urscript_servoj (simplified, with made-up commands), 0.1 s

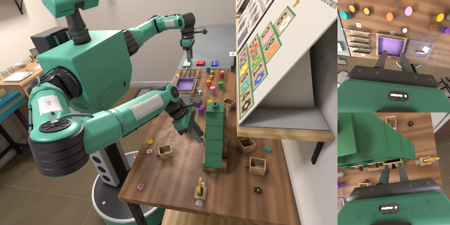R joints 99 35 -108 119 -120 69 -97, 575 -90 143, 50 9 -86, 18 -98 0, 26. L joints 115 98 -102 134 96 -101 46, 345 448 211, 0 1 -100, 15 -99 -1, 40. Torso joints 607. Base. Camera 781 -629 697, -41 69 -59, 90 41 -14
right: servoj([1.7351, 0.6113, -1.8802, 2.0824, -2.1028, 1.1983, -1.7002])
right: rq_move(194)
left: servoj([1.9987, 1.7060, -1.7837, 2.3394, 1.6699, -1.7614, 0.8015])
left: rq_move(162)
set_torso([0.607])
set_base([0.000, 0.000, 0.0000])

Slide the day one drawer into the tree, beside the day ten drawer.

right: servoj([1.7344, 0.6093, -1.8787, 2.0669, -2.0977, 1.1921, -1.7125])
set_base([0.000, 0.000, 0.0001])
